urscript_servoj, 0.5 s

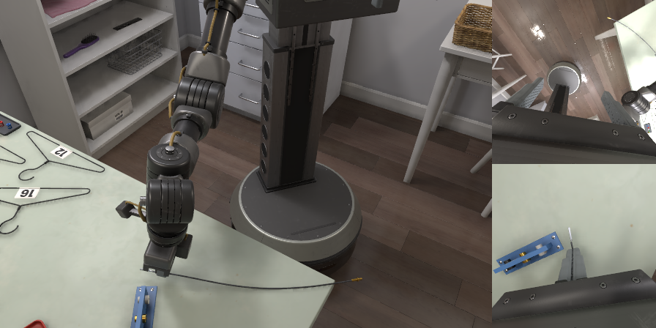R joints 43 24 13 52 -19 -101 -72, 594 -569 33, -9 -17 -98, -90 44 0, 1. L joints 153 -13 -132 86 -27 64 -156, 454 -55 457, 0 0 -100, 0 -100 0, 110. Torso joints 762. Camera 1094 -551 748, -70 21 -68, 29 96 0
servoj([0.7527, 0.4223, 0.2322, 0.9147, -0.3249, -1.7607, -1.2519]) # right
rq_move(253) # right
servoj([2.6761, -0.2301, -2.2976, 1.5052, -0.4730, 1.1149, -2.7229]) # left
rq_move(0) # left
set_torso([0.762])

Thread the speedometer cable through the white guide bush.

servoj([0.9886, 0.4013, 0.0177, 0.5052, -0.2267, -1.5186, -1.4315]) # right
rq_move(255) # right
servoj([2.6772, -0.2305, -2.2973, 1.5033, -0.4731, 1.1177, -2.7230]) # left
set_torso([0.761])
